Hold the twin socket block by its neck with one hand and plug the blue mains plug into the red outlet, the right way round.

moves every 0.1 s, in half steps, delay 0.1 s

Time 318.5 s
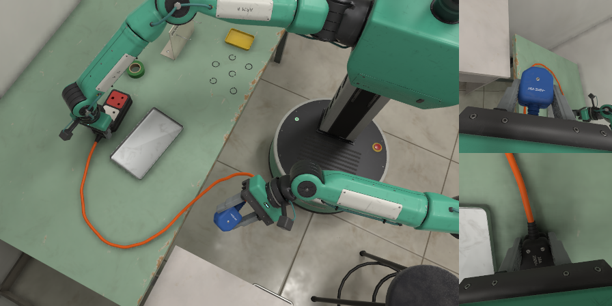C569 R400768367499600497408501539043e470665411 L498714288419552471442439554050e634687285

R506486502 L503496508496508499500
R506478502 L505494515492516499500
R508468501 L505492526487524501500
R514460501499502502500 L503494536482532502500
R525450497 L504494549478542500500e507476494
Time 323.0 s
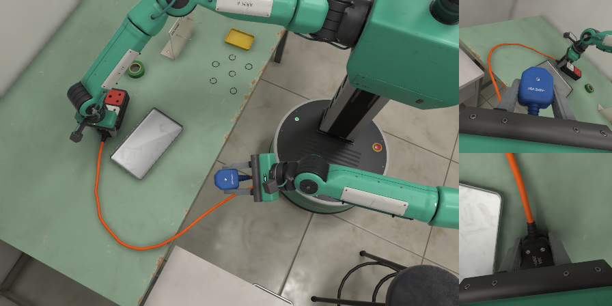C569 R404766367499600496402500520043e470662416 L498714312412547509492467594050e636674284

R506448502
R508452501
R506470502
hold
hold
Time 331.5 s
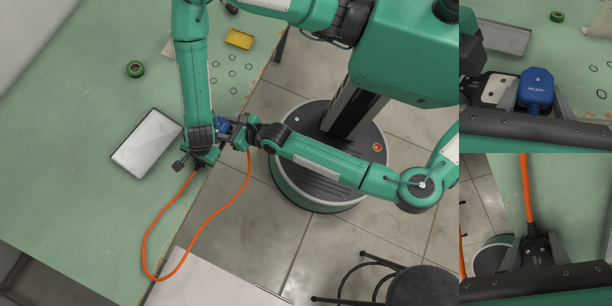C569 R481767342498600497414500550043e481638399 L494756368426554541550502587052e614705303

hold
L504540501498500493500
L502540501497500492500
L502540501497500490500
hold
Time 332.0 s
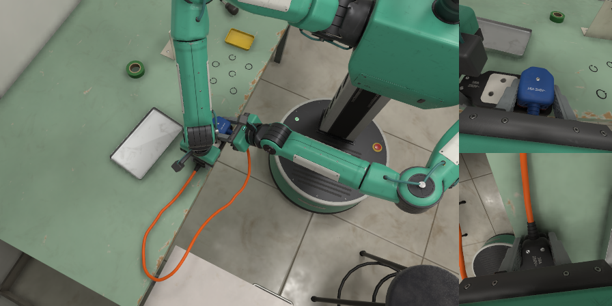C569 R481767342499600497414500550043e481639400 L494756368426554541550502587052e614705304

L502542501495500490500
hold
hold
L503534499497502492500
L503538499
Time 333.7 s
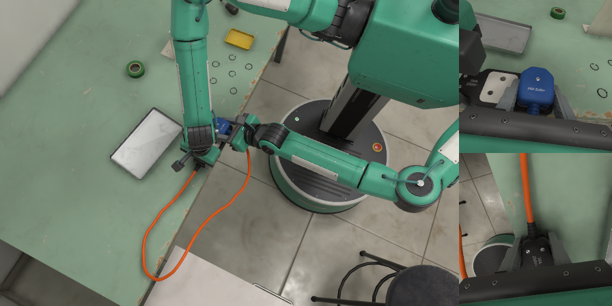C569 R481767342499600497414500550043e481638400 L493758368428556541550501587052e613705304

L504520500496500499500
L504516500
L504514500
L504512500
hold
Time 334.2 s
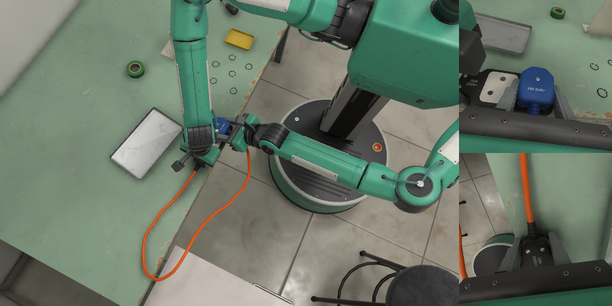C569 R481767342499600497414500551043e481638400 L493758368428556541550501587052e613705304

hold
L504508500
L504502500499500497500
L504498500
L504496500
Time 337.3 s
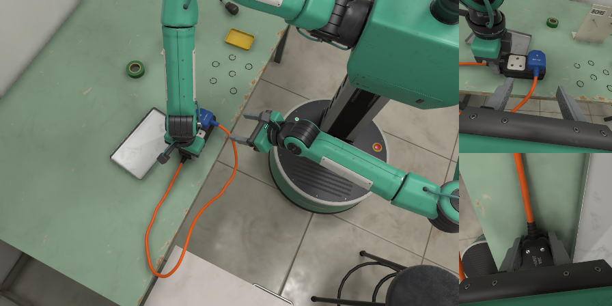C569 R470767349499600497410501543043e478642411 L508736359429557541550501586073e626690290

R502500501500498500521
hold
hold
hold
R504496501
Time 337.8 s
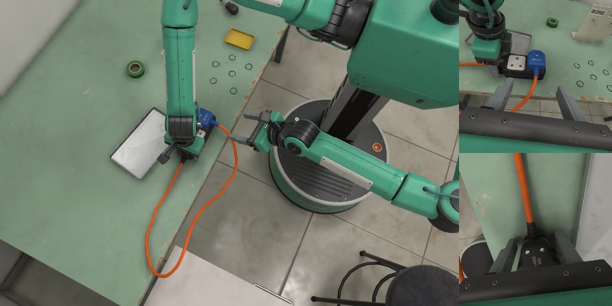C569 R470768349499600497410501543064e477642411 L508736359429557541550501586073e626690290

hold
hold
hold
hold
R502498501
R500498500
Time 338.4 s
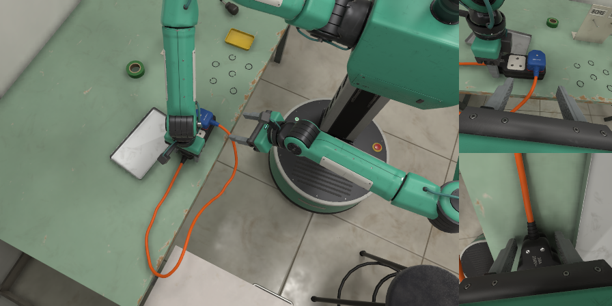C569 R470768349499600497409501542064e477642411 L508736359429557541550501586073e626690290

hold
hold
hold
R501476503
R501454503
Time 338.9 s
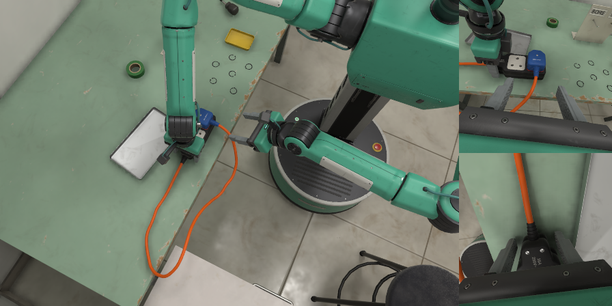C569 R469766349499600497409501542064e478641412 L508737359429557541550500586073e626690290

R499432502499502502500
R497418503
R493410506
R491410507
R489424506
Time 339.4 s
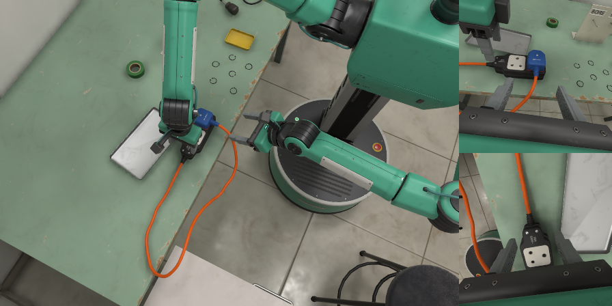C569 R468745349499600496410500543064e482633424 L508736359429557541550501586073e626690290

R489442506
R496468505
hold
R502496501
hold
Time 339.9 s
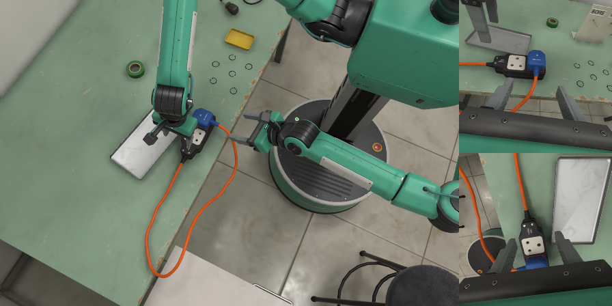C569 R466738350499600497410500543064e484630428 L508736359429557541550501586073e626690290

hold
hold
hold
hold
hold
hold
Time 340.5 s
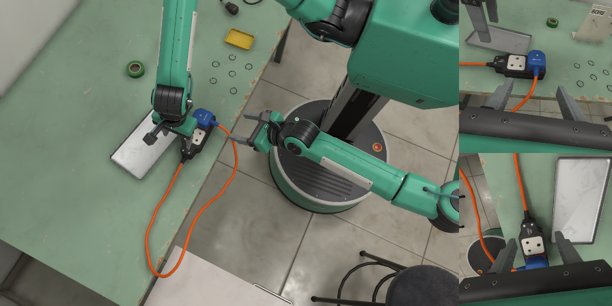C569 R466738350499600497410500543064e484630428 L508736359429557541550501586073e626690290

hold
hold
hold
hold
hold
hold
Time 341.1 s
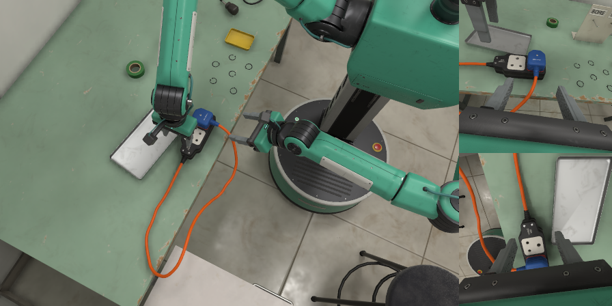C569 R466738350499600497410500543064e484630428 L508736359429557541550501586073e626690290

hold
hold
hold
hold
hold
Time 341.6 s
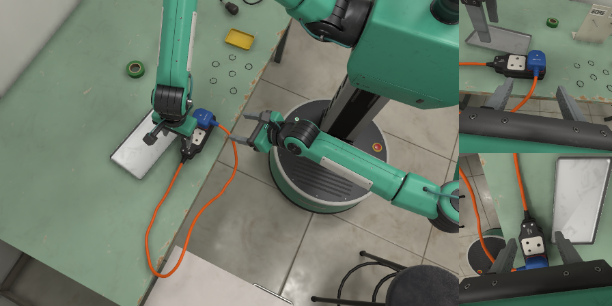C569 R466738350499600497410500543064e484630428 L508736359429557541550501586073e626690290

done
